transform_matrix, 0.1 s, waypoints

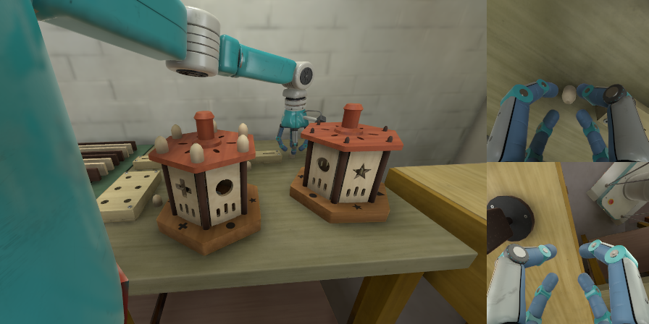R 421 -284 235, -1 -1 -100, 5 100 -1, 39, tips 0 -26 123, 26 0 123, 0 26 123, -26 0 123. L 639 430 35, 10 2 -99, -72 -69 -9, 34, tips 0 23 123, 24 0 123, 0 -24 123, -24 0 123. Base. Head 52 24. Camera 156 72 256, 56 72 -42, 78 -62 -2
right matrix: -0.999 0.052 -0.011 0.421 0.052 0.999 -0.008 -0.284 0.010 -0.009 -1.000 0.235; gripper: 0.039; thumb: 0.000 -0.026 0.123; index: 0.026 0.000 0.123; middle: 0.000 0.026 0.123; ring: -0.026 0.000 0.123
left matrix: 0.683 -0.723 0.104 0.639 -0.728 -0.685 0.025 0.430 0.053 -0.092 -0.994 0.035; gripper: 0.034; thumb: 0.000 0.023 0.123; index: 0.024 0.000 0.123; middle: 0.000 -0.024 0.123; ring: -0.024 0.000 0.123
base: 0.000 0.000 0.000
head: 0.902 0.422

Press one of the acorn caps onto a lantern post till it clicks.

right matrix: -0.999 0.052 -0.009 0.422 0.052 0.999 -0.006 -0.284 0.009 -0.007 -1.000 0.234; ring: -0.025 0.000 0.123
left matrix: 0.681 -0.726 0.096 0.638 -0.730 -0.683 0.023 0.430 0.049 -0.086 -0.995 0.022; gripper: 0.024; thumb: 0.000 0.017 0.123; index: 0.019 0.000 0.123; middle: 0.000 -0.019 0.123; ring: -0.019 0.000 0.123
base: 0.000 0.000 0.001
